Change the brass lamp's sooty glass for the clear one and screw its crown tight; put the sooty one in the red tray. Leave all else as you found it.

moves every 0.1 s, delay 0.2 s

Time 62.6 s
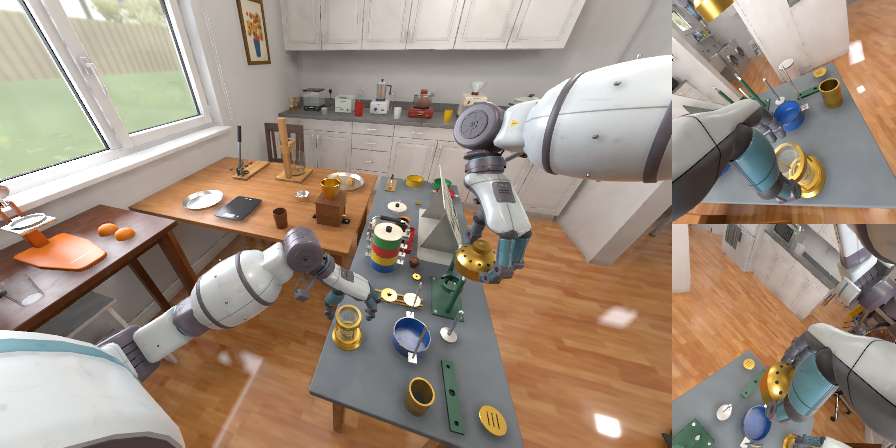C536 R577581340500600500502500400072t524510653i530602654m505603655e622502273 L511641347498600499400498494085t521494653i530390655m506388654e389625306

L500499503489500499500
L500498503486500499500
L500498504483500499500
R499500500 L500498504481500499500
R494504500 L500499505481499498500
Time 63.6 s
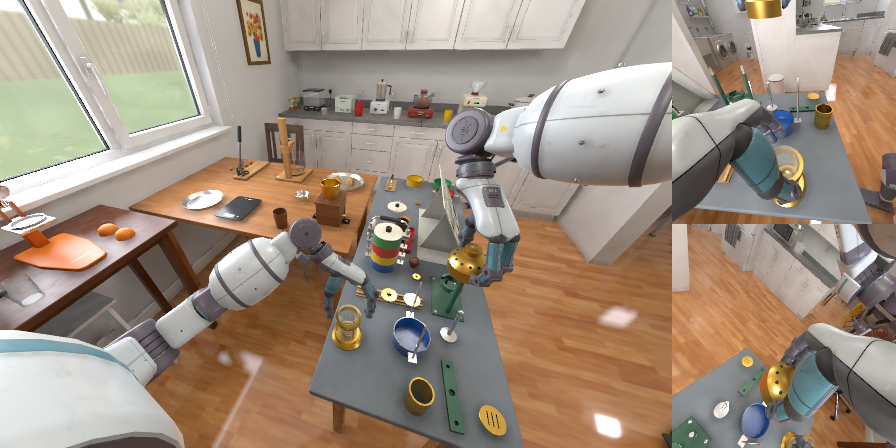C536 R572585340500600500501500400072t524510653i530602654m505603655e620504275 L510639348502589454400499494085t521495653i530390654m506389655e397627311

R456531504e478516524 L500522503481500499500
R457529504 L500521503482499499500
R457533503 L499525501482499499500
R457530505t500519499i500489499 L500521504482500498500
R456531505 L500523503482500499500
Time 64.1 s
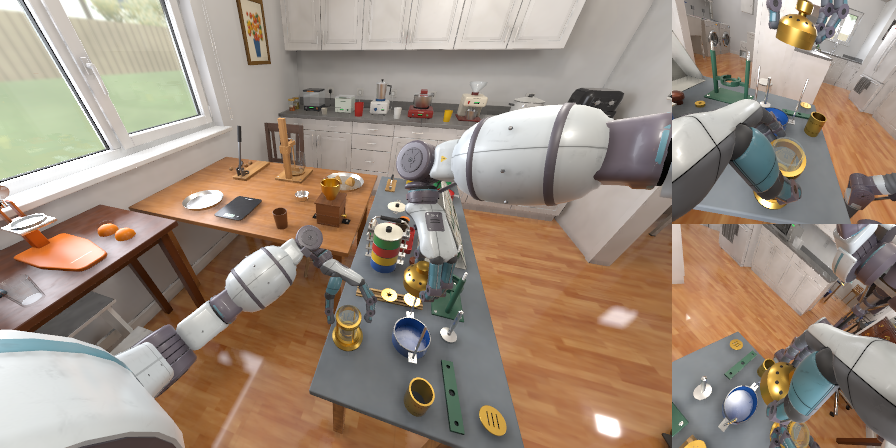C536 R551601342501600500502500400072t524510653i530602655m505603655e609511288 L511648348504568427400499494085t521495653i530390654m506389655e405633310

R457532505m501492499 L500522502483500499500t500498500i500502500m500502500
R457531505i499490499e469520521 L500516501488500499500t500494500i500506500m500505500
R457531504e472529519 L500511500492500500500t500491500i500509500m500508500
R458530504e480548515 L500505500t500489500i500510500m500510500
R461529503500500501500e485560511 Lt500489500i500511500m500511500
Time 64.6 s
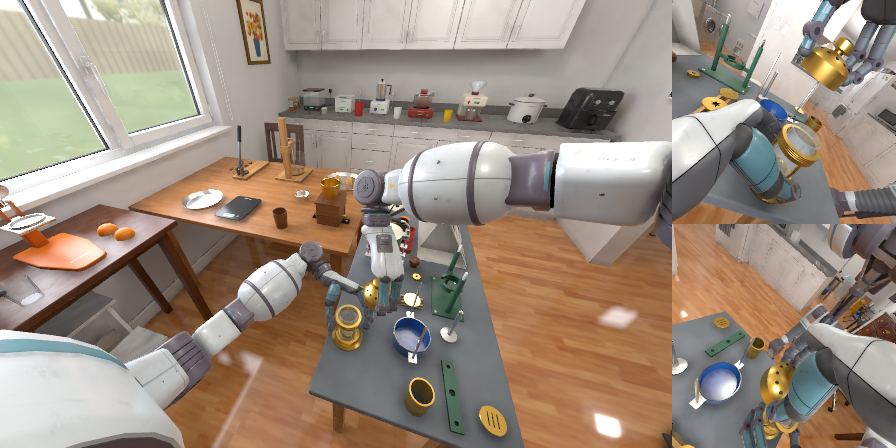C536 R529617345501600500502500400072t524510653i530602655m505603655e595522299 L511657349506544410400501493080t521493653i530392654m506392655e413637308

R473523503e490553506 Lt500502500i500511500m500511500
R486517502e495538501 Li500511500m500511500
R496509500e500521499 Lt500501500i500499500m500500499
Lt501490499i500501499m500499499
Lt501479498i500508498m500502498
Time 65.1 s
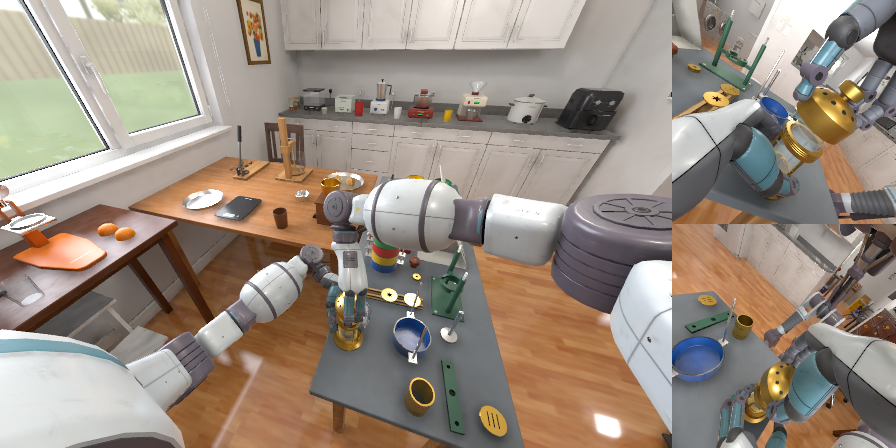C536 R513630347500600499502499400072t524510653i530602655m505603655e587546304 L511659349506541409400500493058t521487653i530409655m506408655e414637308

Lt501476497i500512498m500505499
Lt502474496i500515497m500507498
Lt502473495i500518496m500509498
hold
Lt502471494i499522495m500514497
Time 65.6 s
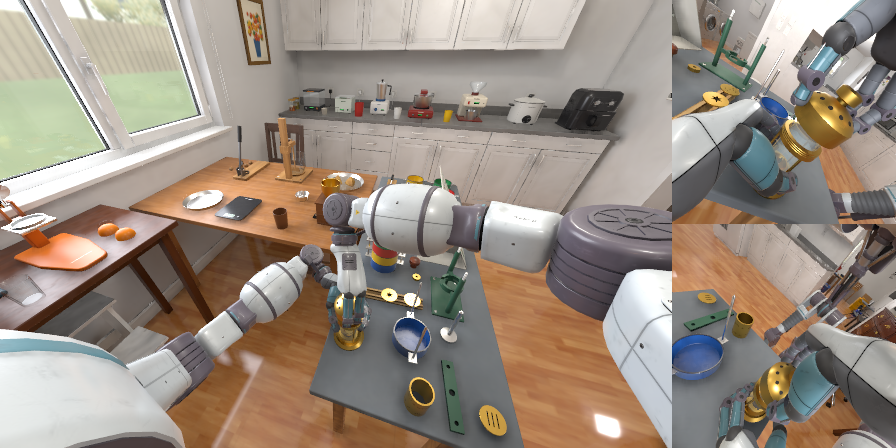C536 R512631347500600500502500400072t524510653i530602655m505603655e587548304 L511659349506541409400500493050t522478653i530409654m506407654e414637309

Rt501518499m500493499
hold
hold
hold
hold
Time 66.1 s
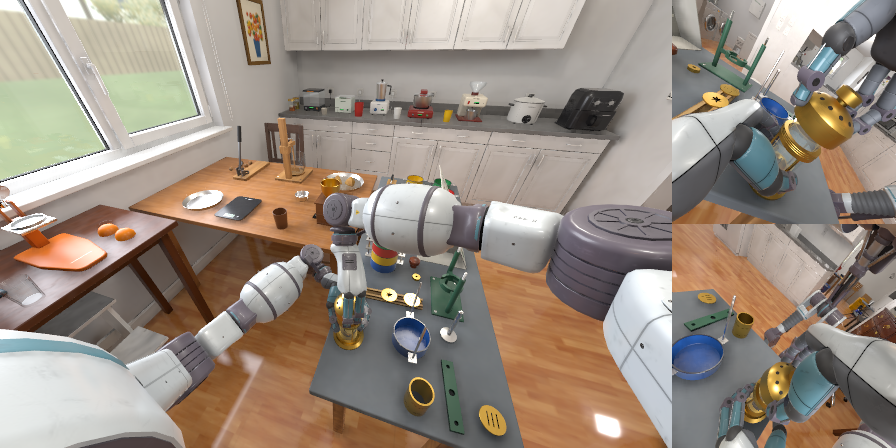C536 R512631347500600500502500400072t524510653i530602655m505603655e587548304 L511659349506541409400500493048t521479653i529411654m505409654e414637309

R501502501500500503500e504509498
R502505501499500505500e508517495
R504509501498500507500
R504511501498500508500
R502513501499500506500
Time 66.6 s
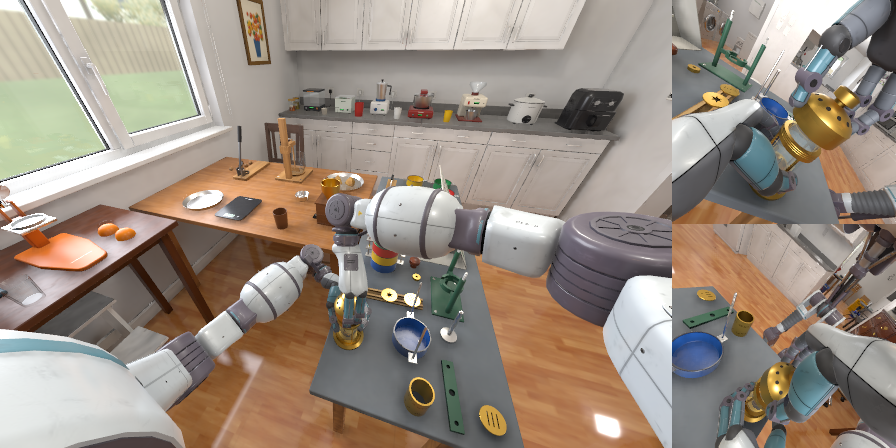C536 R513632347496600499502499400072t524510653i530602655m505603655e589551303 L511659349506541409400500493048t521479653i529411654m505409654e414637309

R501513501
R500511500e499511499
R500509500500500499500e498514499
R499505499502500494500e494513501
R497502499503500489500e489507504
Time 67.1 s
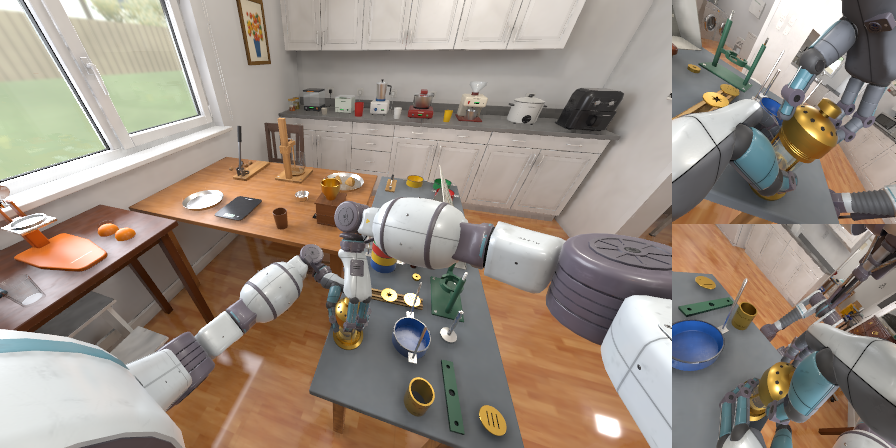C536 R513638347489599497502497400072t524510653i530602655m505603655e591558301 L511659349506541409400500493048t521479653i529411654m505409654e414637309

R497501500502500490500e488491507
Re491476508
R500501500t500520498i500490499e494466507
Re492464507
Re491465506
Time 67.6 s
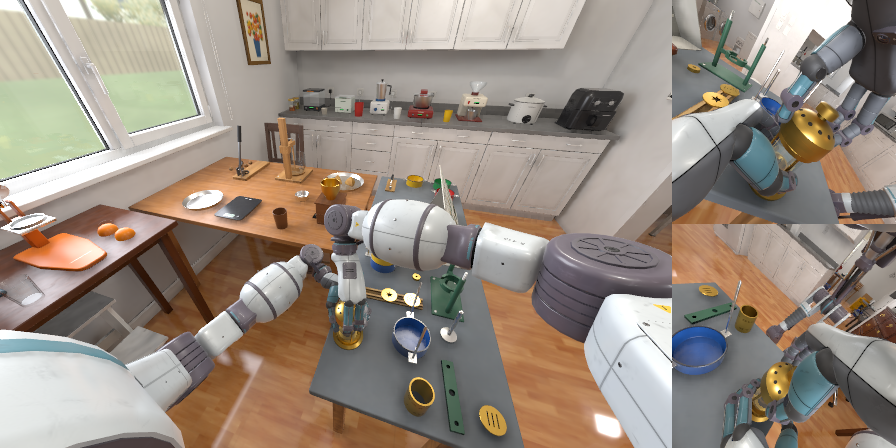C536 R513639347500600500502500400072t524510653i530602655m505603654e587557303 L511658349506541409400500493048t521479653i529411654m505409654e414637309

Re489466506
Re487467505
Rt500518499i500491500e484466505
R501501499500501500500t500517500i500493500m501495500e485469504
R500501499500516500500t500513500i500495500m501496500e509497497
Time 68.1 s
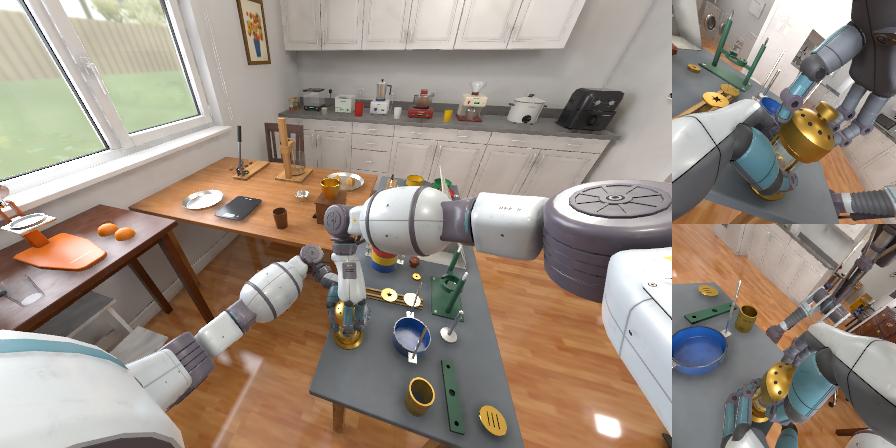C536 R513639347500600500502500400072t524510653i530601654m505603654e581540306 L511659349506541409400500493048t521479653i529411654m505409654e414637309

R500501500500538500500t500512500i500496500e543529484
R501501501500554501500
R501501502500559501500t500514500i499493500m500495500
R500500502500560500500t502515499i499491499m500493499
R499500502500560501500t502516499i499489499m500491499
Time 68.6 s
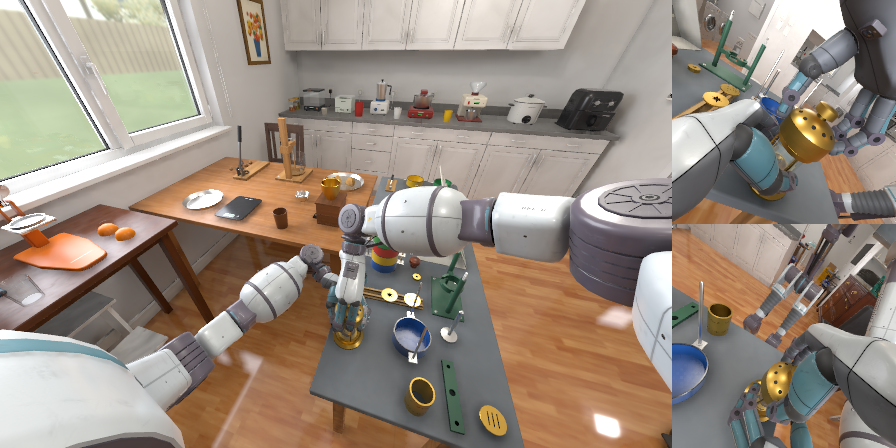C536 R512639347500600500459500409072t523510653i530603655m506604655e591540303 L511659349506541409400500493048t522479653i529411654m505410654e414637309

R499500503501559501500 Lt501469493
R500500504501556501500t499514499
R501500504501551501500t498513499
R500500503501544501500
R500500502501538501500t497512499i500490499m500492499
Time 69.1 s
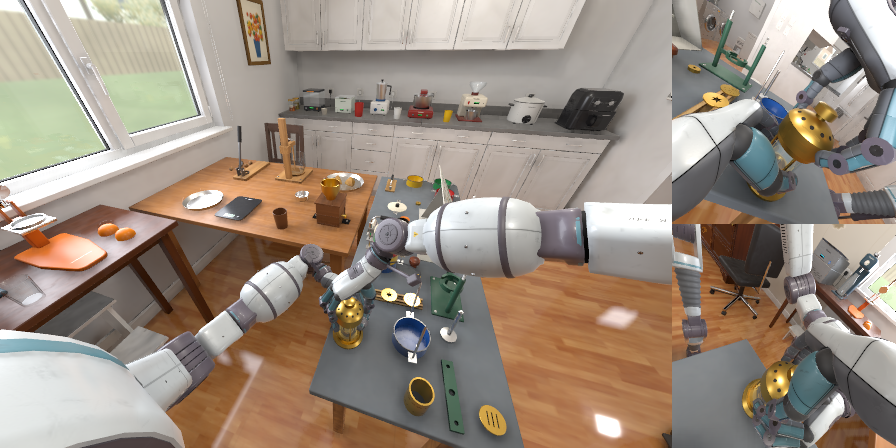C536 R511640347501600499401501487072t526512654i530604655m505605654e611532291 L511658349506541409400500493048t521479653i529411654m505409654e414637309

R500501502501534501500
R502500502501530501500i500492500m500494499
R503500502501525500500t497512499
R503500502500523499500e446461508
R503500502500523499500t496511500e455473506
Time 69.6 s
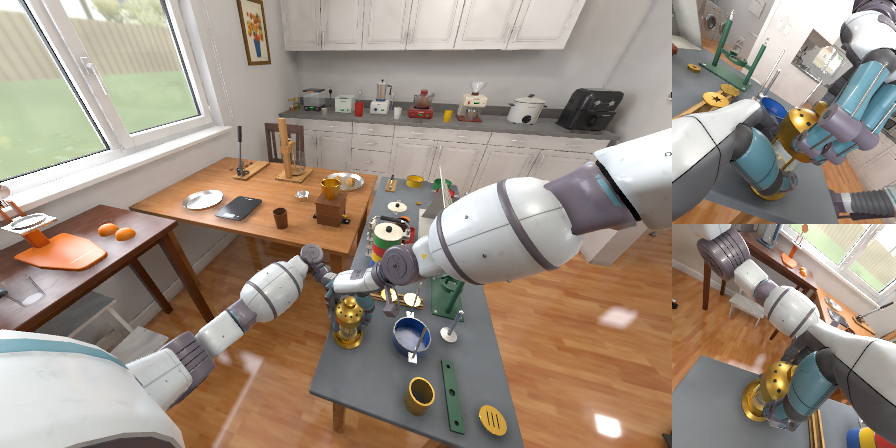C536 R511640347499600500414500550072t526511653i531603654m505604654e595500293 L511658349506541409400500493048t521479653i529411654m505409654e414637309

R504501502501523499500e468483504
R504500502501527499500e471486503
R504502502500532499500t497513499i499491499m500493499e471489504
R504502501500534499500t497516499i499489500m500492500e472493505
R504502501500537499500m500492499e478500506
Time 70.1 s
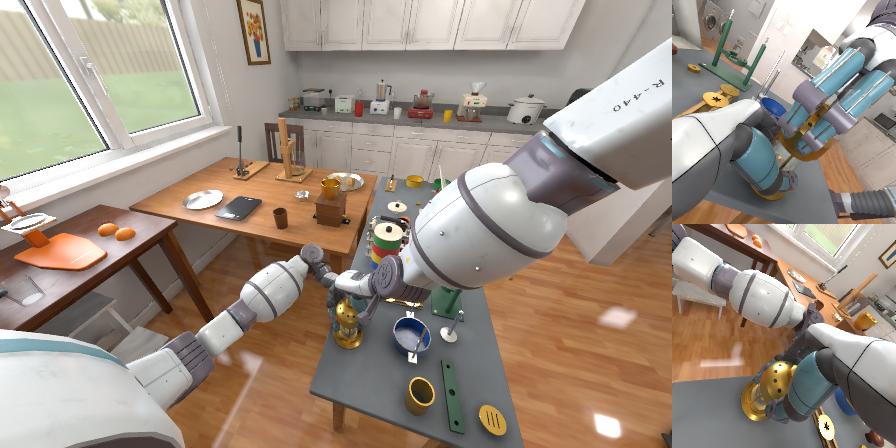C536 R511639348499600500441499581072t525511654i531603655m506604654e575487295 L511658349506541409400499493048t522479653i529411654m505409654e414637309

R504502501500541499500t496516499e491509507 Lt499471494m501512497
R504503500500545498500t496515499i499490499e505522510
R504502500500548498500m500493499e522541513
R504502499500551498500t495515499i499491499e532561516
R504503499500551499500t495515499m500494499e535576515
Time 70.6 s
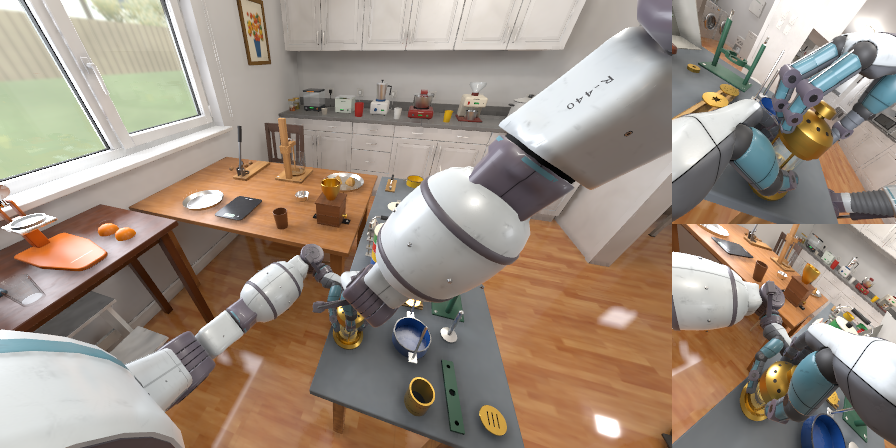C536 R511639348499600500505500600072t526511653i531602655m506604655e569489298 L511658349506541409400499493048t523478653i529410654m505409654e415637309

R503502499500550499500t495514499i499493499e529585513
R502502499500548499500m500495499e520589510 Lt497471494
R502503498499547499500t496513500i499494500e513591506
R502502498499546499500e500572504
R502502498500534498500i499495500m500496500
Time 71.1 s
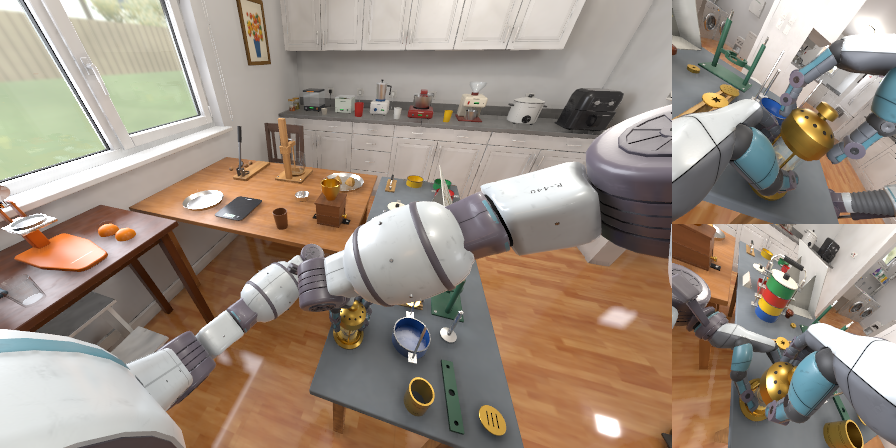C536 R511640348499600501580501560072t525510653i531602654m506603654e584526305 L511659349506541409400499494048t523478653i529410654m506409654e414637309

R501502498500517498500t497516499i499494500m500496500
Rt497519499i499493500m500495500
Rt497520498i499492499
Rt497519498
Rt497517499i499493499
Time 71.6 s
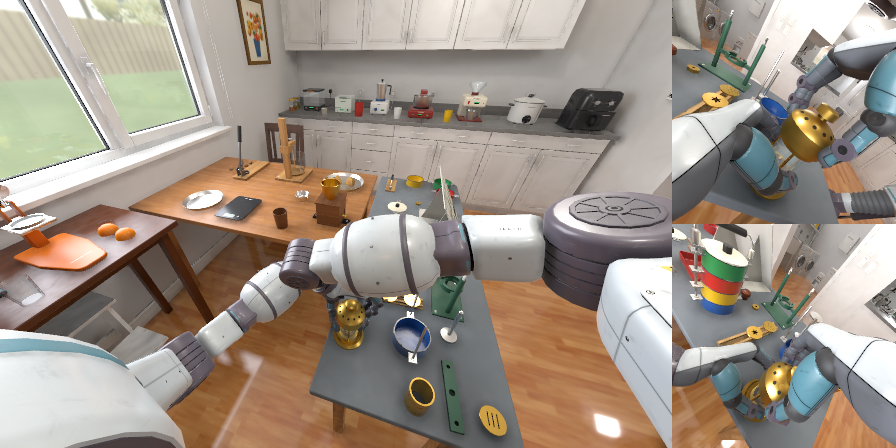C536 R512640348499600500599501517072t525509653i531601655m506603655e583545306 L511658349506541409400500494048t522478653i529410654m506409654e415637309

Rt497516499i499494499m500496499
Rt497514500i499495500
Rt496512500i499497500m500497500
Rt496511500
R500501499500502500500t498506500i499498500m500499500
R498502500500505500500t500501500i500499500m500500499e497513501
R496501501500506499500t500501500i500501500m500501500e496517501
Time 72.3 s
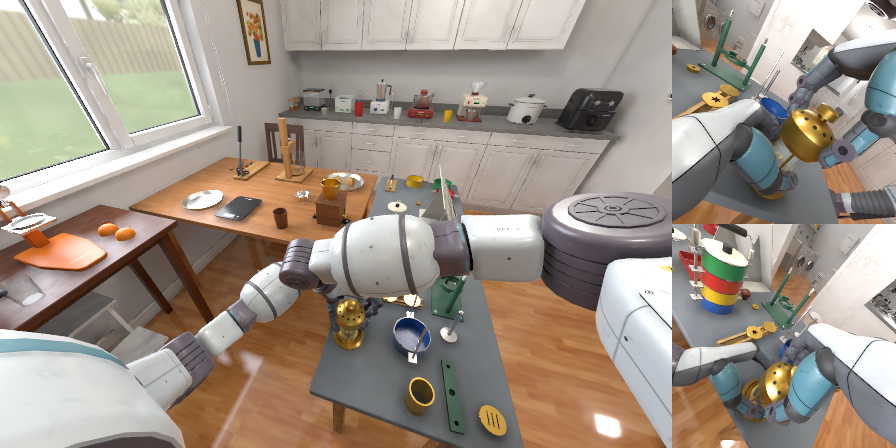C536 R511640348500600500599500517073t524508653i531601655m506602655e583545306 L511658349506541409400500494048t521478653i529410654m506409654e414637309

R497501501500504500500t499500500m500501500e497512500
R498499501500502500500t500499500i500501500m500501500
R499500500m500501500
R499501500500491500500t501495500i500504500m500504500
R500500500500471500500t499494500i499510500m500510500e512481497
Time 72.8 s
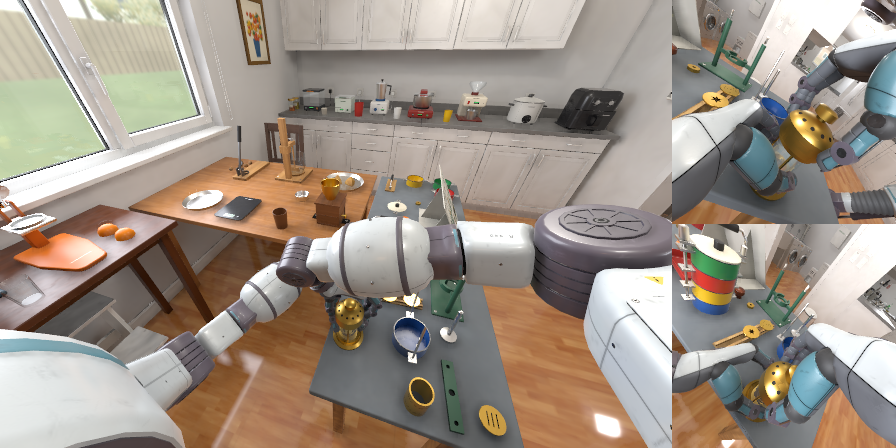C536 R511640348500600500599500510077t524507653i531604655m506604655e582549306 L511659349506541409400500493048t520479653i529411654m506409654e414637309

R500500500500454501500t497492500i499514500m500513500
R501500500500447501500t497493500e527465489
R501500500500446501500t498496500
R500499500500446501500t499500500i500501500e535467481
R500500500500446501500
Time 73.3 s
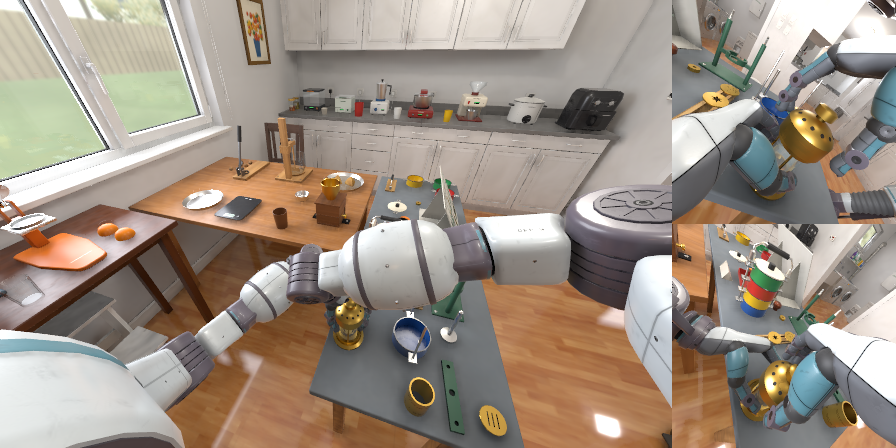C536 R510640348500600500580500559099t523498653i530618655m506617655e589540304 L511658349506541409400499493048t520479653i529411654m506409654e414637309

R500499500500446501500i500499500e537473476 Lt501470493m501513496
R501500500500447502500e535474475
R500499501500447502500
R500499501499448502500e515467483
R500500500499451502500e495458493
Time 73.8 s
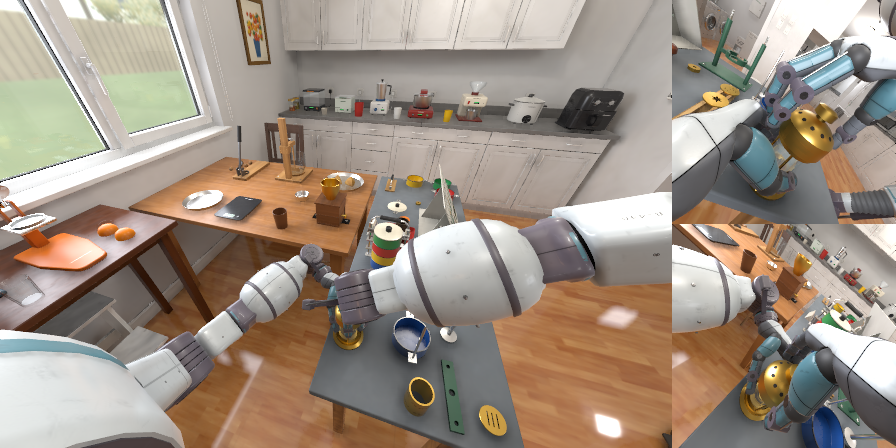C536 R510640348501600500499500600100t522498653i530618655m506619655e605525294 L511658349506541409400499493048t520479653i529411654m506409654e414637309

R500499502499454502500
R499500501499456501500
R499498503500457501500
R499498503500455501500e445468515
R499499502499452501500e464493514
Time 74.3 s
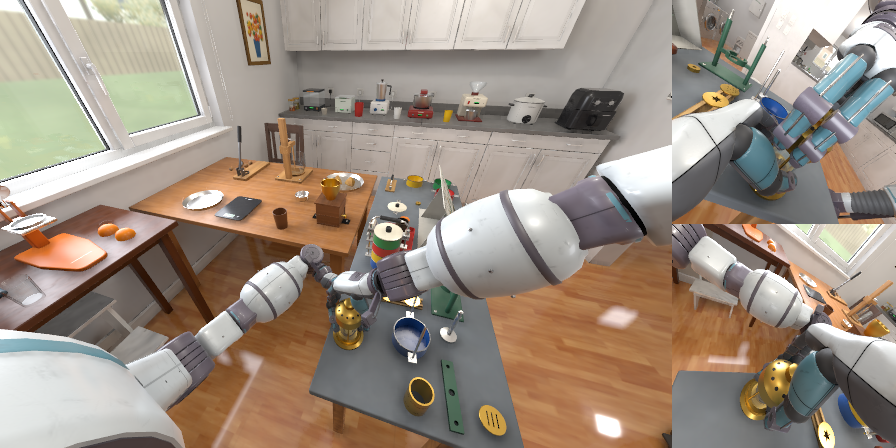C536 R510641348501600500424500565100t522498653i530618655m506619655e598504292 L511659349506541409400499493048t520479653i529411654m506409654e414637309

R501501499498449500500e482515514
R501500501499447500500e498530513
R500503499499447500500e508547513 Le499502500
R500499502500446499500e510555512
R501500501499446499500e504561513
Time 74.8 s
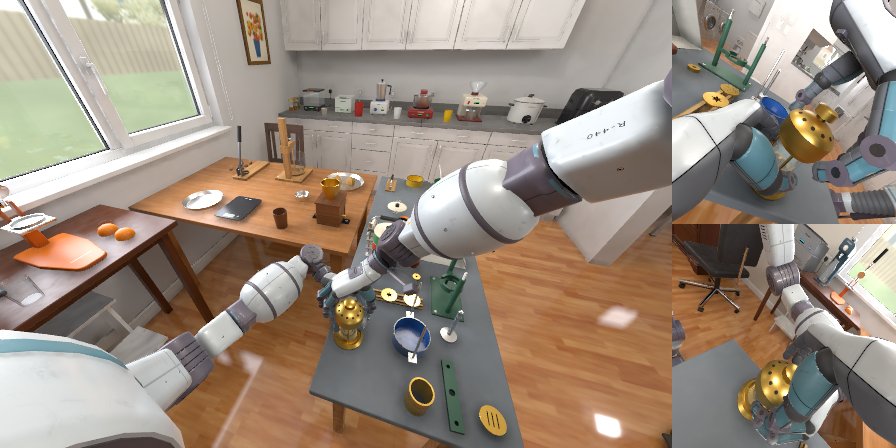C536 R510640348499600501401499486100t522498653i530618655m506619655e584502299 L511658349506541409400499493048t521479653i529411654m506409654e414637309

R500501501499446499500e497564513
R500501502500455499500t500504500i500497500m500497500e493555511
R499501502500471498500t500507500i500494500m500494500e492535507
R500500502500486498500t500510500i500491500m500491500
Rt500510500i500490500m500490500 Lt502470493i500520495
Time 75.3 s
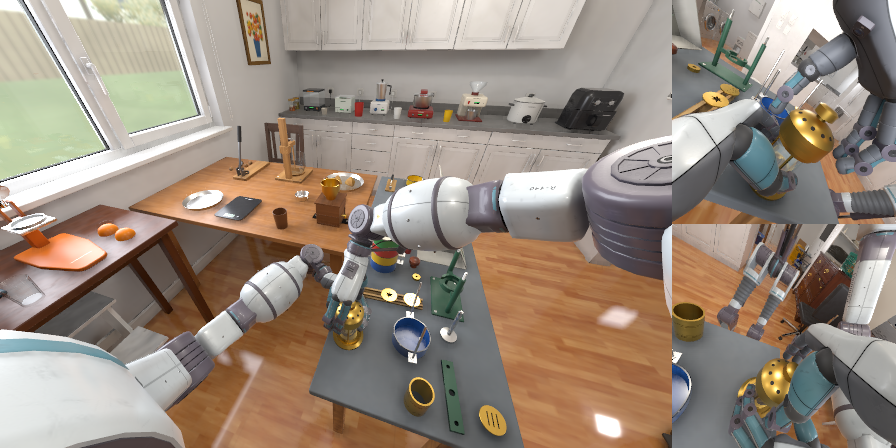C536 R510640348499600500455499411096t522500653i530616655m506617655e586533304 L511658349506541409400500493048t521479653i529411654m506409654e414637309

Rt500505500i500495500m500490500
R500500500500500500500t499504500i500501500m500495500
Rt499504500i500501500m500496500
Rt500501500i500498500m500499500
Rt501511500i499490500m500496499
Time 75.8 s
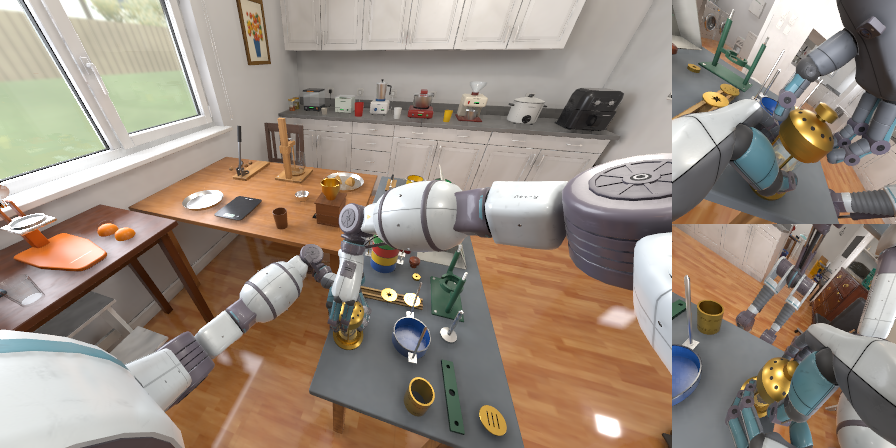C536 R510640348500600500462500407076t521510653i530609655m506605655e584534305 L511658349506541409400500493048t521479653i530411654m506409654e414637309

R500500500500509500500t501523498i499483499m500491498e513510495
R500500500500529500500t502531496i499478499m500488498e533514486
R501501500500546500500t501528496i500480499m500490498
R501501500500553501500m500489499
R501501500500554501500t501524497i500483499m501490499
R500501499500554501500t502522498i499485499m501491499
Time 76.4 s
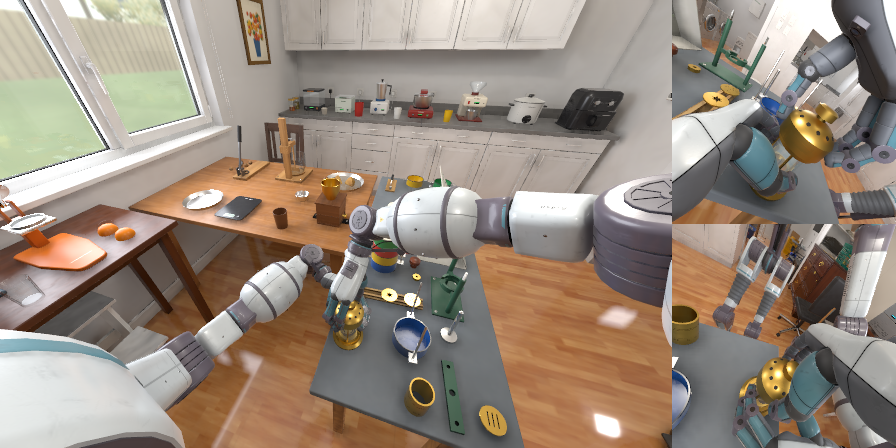C536 R510641348501600500433501426071t521513653i530606655m505603654e595537301 L511659349506541409400500493048t521479653i530411654m506409654e414637309

R499501499500553501500t502520498i499487499m500493499
R498501499500551502500t502518499i499490500m500495500
R497501498501549502500t501516499i499492500m500496500
R497501498501548501500t501515499i500493500
R498501498500546500500t502514500i500494500
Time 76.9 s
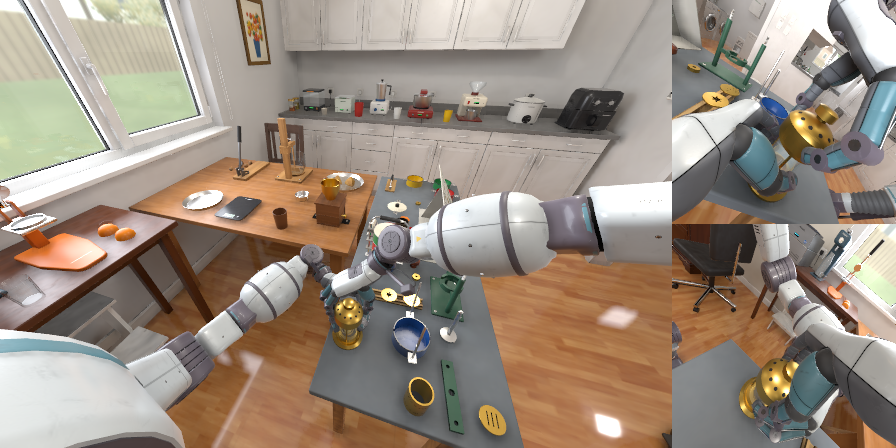C536 R510641349501600499400501509072t521511653i530605654m506602654e607521292 L510659349506541409400500493048t521479653i530411654m506409654e414637309

R499501499500539500500t504515500e423442512
R501501500501532500500e445466507
R502502500501527500500t505519499i499493500e464484505
R503501500501525499500t505520499i499492500m500496499e471490504
R501501500500529499500t504520499e473492504
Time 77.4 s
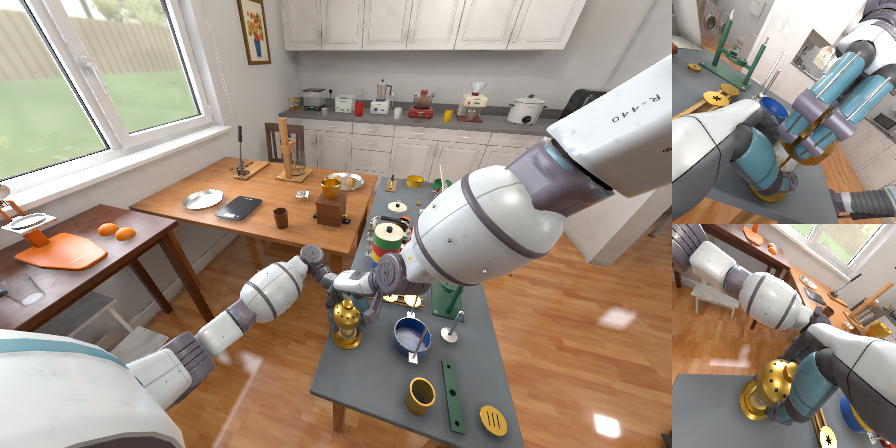C536 R511641348499600499432500573072t519510653i530604655m506601655e579490296 L511659349506541409400500493048t521480653i530412654m506410654e415637309

R500501500500535499500t503518499e476497505
R500501500501540499500t502517499e486504506
R500502500501544499500e502519509
R501502500500547499500e520539512
R501502500500549499500e533557514
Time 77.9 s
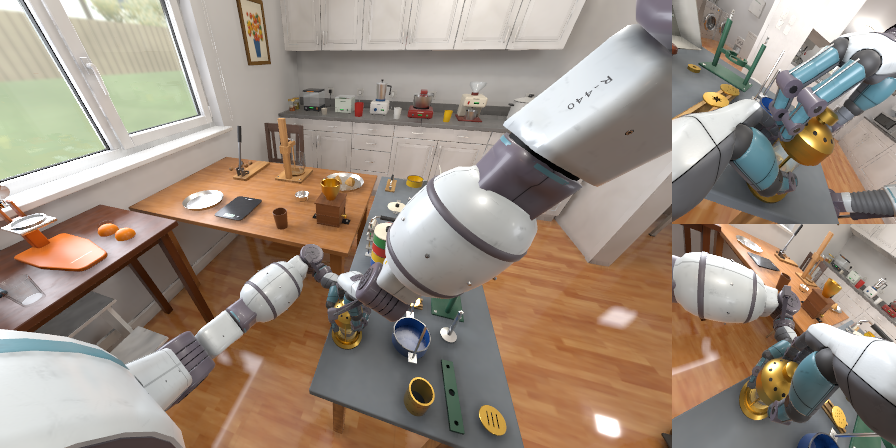C536 R510641348499600500481500598072t521511653i529605655m505601654e567487298 L511659349506541409400500493048t521480653i530412654m506410654e414637309

R500502500500549498500e535574515 Lt503468493m499511496
R500502500500547498500e532585513
R499501501500545499500e524589509
R499502500500543499500e516592505
R500501501500542499500e506591501
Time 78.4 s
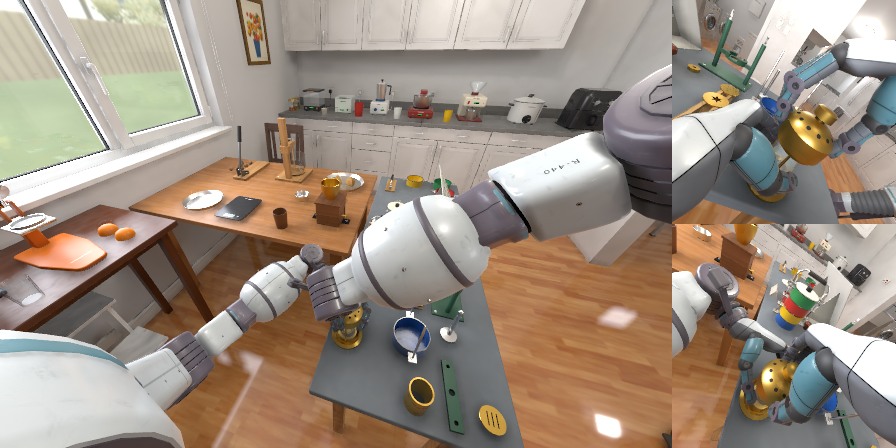C536 R510641348499600500560500580072t520510653i529604655m505601654e582515304 L511658349506541409400500493048t521480653i529412654m505410654e414637309

R500502500499542499500t504518499e494574501
R500501502500535499500t502509500i500496500m500498500e489548501
R500501502500523498500t500501500i500501500m500501500e490530501
R501501501500512499500t500499500
Ri500501500m500501500
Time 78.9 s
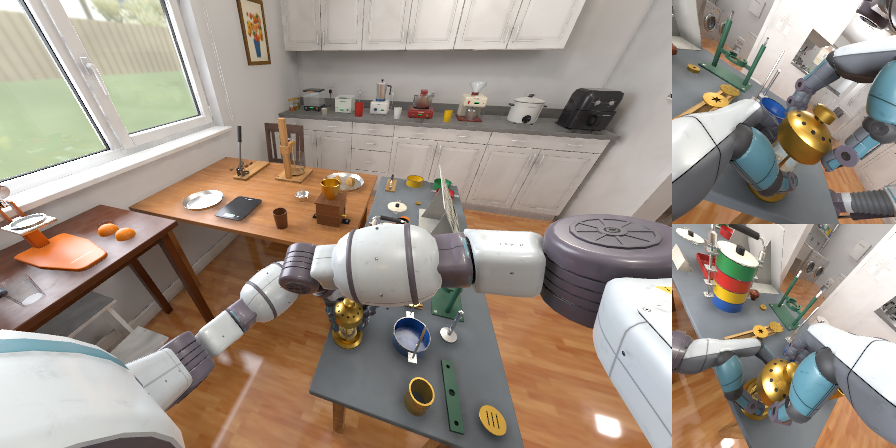C536 R510641348499600500598501521072t519510653i529604655m505601654e585553304 L511658349506541409400500494048t521480653i529412654m505410654e414637309

Rt501501500i500502500m500501500
Rt502501500m500502500
Rt502498500i500505500m500506500
Rt503494501i500508500m500511500
Rt503491501i500511500m501512500
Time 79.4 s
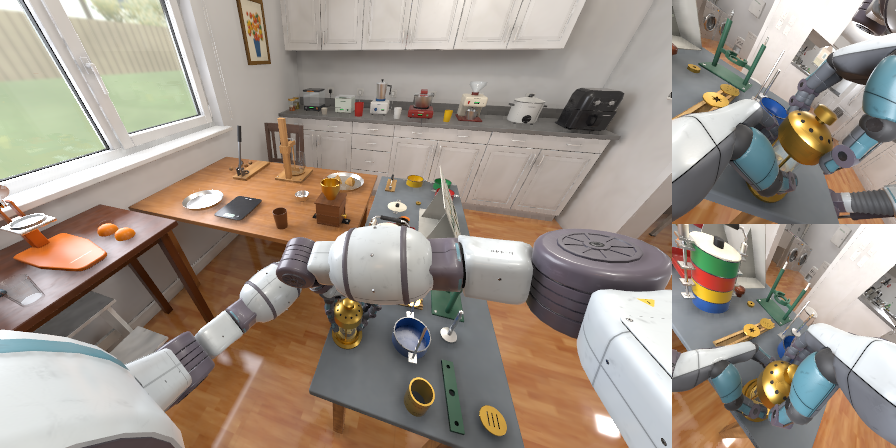C536 R510641348500600500600500510078t518506653i529606655m505603654e584558304 L511658349506541409400500494048t521480653i529412654m505410654e414637309

Rt502492500i500509500m501510500
Rt501497500i500504500
R499500500500488500500e507510495
R499500500500467500500t500501500e521507490
R500501499500450500500
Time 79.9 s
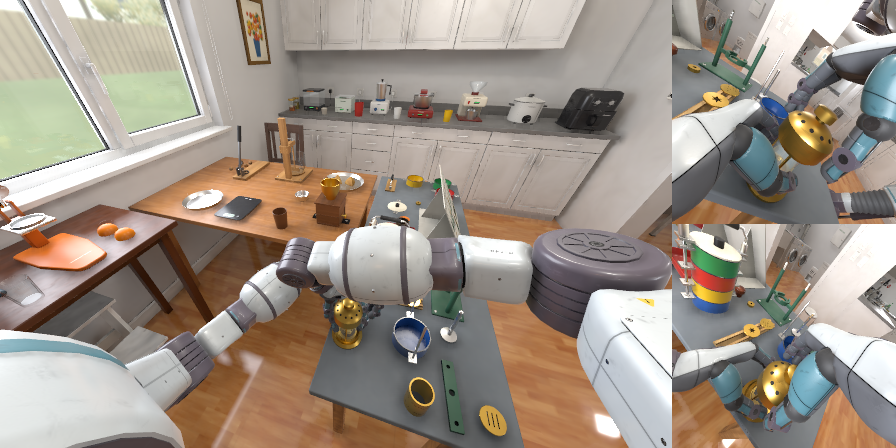C536 R510641348500600500599500510101t522497653i529619655m506618655e584557304 L511658349506541409400500493048t521480653i529412654m505410654e414637309

R500500499500443500500
R499499500500442501500
R499500499500443501500
R500500499500443501500e545473473
R500500499499442502500e542470472
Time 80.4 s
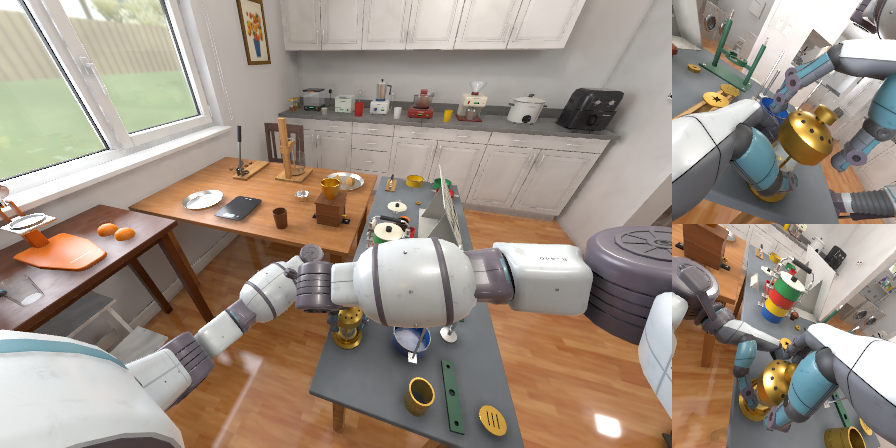C536 R510641348501600500563500578101t522498653i529619655m506618655e598551298 L511658349506541409400500493048t521480653i529412654m505410654e414637309

R500499500499443502500e536467474
R500500499499447502500e526466480
R500499500500452502500e510460489
R500499500500460502500
R499499500499467502500
